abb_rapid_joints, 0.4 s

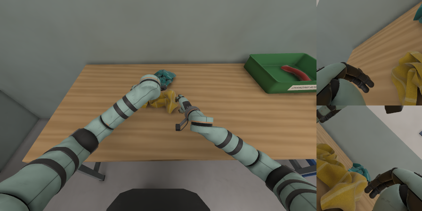R joints 32 36 -40 115 10 -66 72, 545 -105 63, 51 12 -85, 83 20 53, 39, tips 12 13 104, 18 65 105, 4 65 105. L joints 57 14 -37 90 56 -149 139, 570 99 92, 10 9 -99, -75 -65 -13, 40, tips 13 -13 104, 18 -66 105, 4 -66 105. Torso joints 224. Base. Head 0 42. Camera 153 -1 542, 63 0 -77, 0 -100 0
T_ROB_R: MoveAbsJ [31.6,35.6,-39.5,114.9,9.8,-65.5,71.6], vmax, fine, tool0;
T_ROB_R: g_MoveTo 39.2;
T_ROB_R: Set_thumb [12.4,13.4,104.5];
T_ROB_R: Set_index [17.6,65.2,105.3];
T_ROB_R: Set_middle [3.7,65.3,105.1];
T_ROB_L: MoveAbsJ [56.5,14.1,-36.8,90.1,55.8,-149.2,139.1], vmax, fine, tool0;
T_ROB_L: g_MoveTo 39.8;
T_ROB_L: Set_thumb [12.8,-13.2,104.0];
T_ROB_L: Set_index [17.9,-65.5,105.1];
T_ROB_L: Set_middle [3.5,-65.6,105.0];
Set_torso [224.0];
Set_base [0.0,0.0,0.0];
Set_head [0.0,42.1];

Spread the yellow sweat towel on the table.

T_ROB_R: MoveAbsJ [31.0,33.2,-41.8,109.1,-0.6,-57.8,74.3], vmax, fine, tool0;
T_ROB_R: g_MoveTo 39.4;
T_ROB_R: Set_thumb [12.6,13.2,104.5];
T_ROB_R: Set_index [17.6,65.3,105.3];
T_ROB_L: MoveAbsJ [62.5,7.9,-37.5,71.0,51.9,-142.3,144.5], vmax, fine, tool0;
T_ROB_L: g_MoveTo 40.4;
T_ROB_L: Set_thumb [12.9,-13.0,104.0];
T_ROB_L: Set_index [17.9,-66.1,105.2];
T_ROB_L: Set_middle [3.5,-66.2,105.0];
Set_base [0.0,0.1,0.0];
